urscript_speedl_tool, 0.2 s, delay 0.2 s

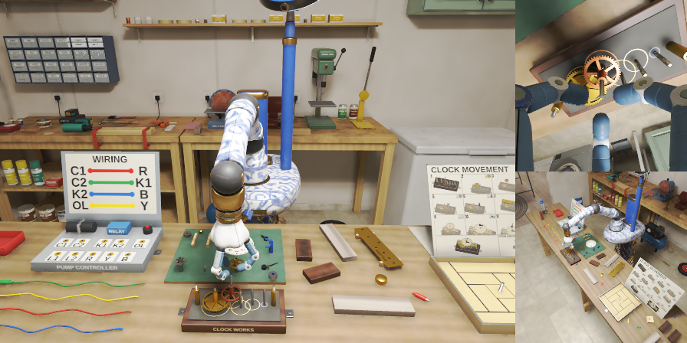R -68 531 653, 0 100 -1, 54 -1 -84, 28, tips 0 -22 132, 19 11 133, -19 11 133. Base. Camera 651, 0 38 93, 100 0 0

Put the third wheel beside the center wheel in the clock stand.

speedl(in_tool([0.109, -0.205, 0.018, -0.01, 0.01, 0.71]), a=5)
rq_move(205)
set_thumb([0.000, 0.000, 0.000])
set_index([0.000, 0.000, 0.000])
set_middle([0.000, 0.000, 0.000])
set_base([0.000, 0.000, 0.00])
